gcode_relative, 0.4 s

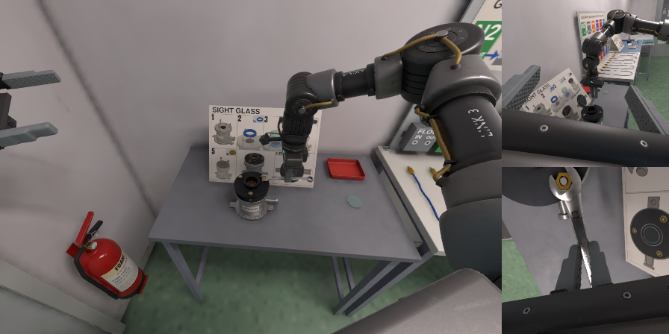R 541 -305 141, 0 0 -100, 92 -39 0, 12. L 554 180 476, 0 -100 4, -94 -1 -34, 110. Base. Camera 128 -28 635, 69 -25 -68, -34 -94 0

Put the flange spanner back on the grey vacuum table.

T1 G91 G1 X-2.1 Y-12.4 Z0.6 A0.0 B0.0 C0.0 S0.0
